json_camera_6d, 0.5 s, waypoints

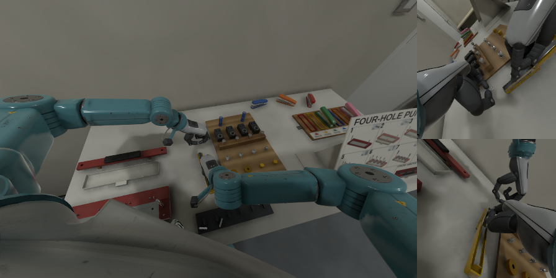R -5 130 546, -4 49 87, -28 -84 47, 0, tips 27 81 90, 22 108 123, 6 43 75. L -42 20 594, 0 60 80, -96 22 -17, 0, tips 17 -34 106, 19 -54 108, 7 -44 63. Base. Camera 533, 0 -60 -80
{"right": {"position": [-0.005, 0.130, 0.546], "rotation": [-0.960, 0.223, -0.169, -0.277, -0.841, 0.465], "gripper": 0.000, "thumb": [0.027, 0.081, 0.090], "index": [0.022, 0.108, 0.123], "middle": [0.006, 0.043, 0.075]}, "left": {"position": [-0.042, 0.020, 0.594], "rotation": [0.279, 0.772, -0.571, -0.960, 0.222, -0.169], "gripper": 0.000, "thumb": [0.017, -0.034, 0.106], "index": [0.019, -0.054, 0.108], "middle": [0.007, -0.044, 0.063]}, "base": [0.000, 0.000, 0.000]}

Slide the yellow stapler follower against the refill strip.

{"right": {"position": [0.000, 0.147, 0.538], "rotation": [-0.959, 0.229, -0.164, -0.281, -0.826, 0.488], "gripper": 0.001, "thumb": [0.027, 0.084, 0.087], "index": [0.021, 0.104, 0.125], "middle": [0.006, 0.043, 0.075]}, "left": {"position": [-0.042, 0.020, 0.594], "rotation": [0.279, 0.772, -0.571, -0.960, 0.222, -0.169], "gripper": 0.001, "thumb": [0.018, -0.039, 0.104], "index": [0.020, -0.050, 0.106], "middle": [0.007, -0.045, 0.063]}, "base": [0.000, 0.000, 0.000]}
